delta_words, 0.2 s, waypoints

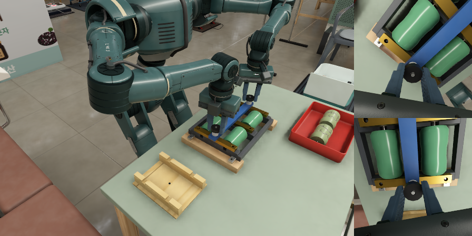R 120 497 575, 0 100 0, 85 0 -53, 30. L 264 498 743, 0 100 0, -98 0 18, 29. Base. Camera 600, 0 62 78, 100 1 0

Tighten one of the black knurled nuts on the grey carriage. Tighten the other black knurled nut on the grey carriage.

R left 1 near 1 cw 27 tipleft 1 close 5 L right 1 down 1 away 2 cw 28 close 5 B500500500
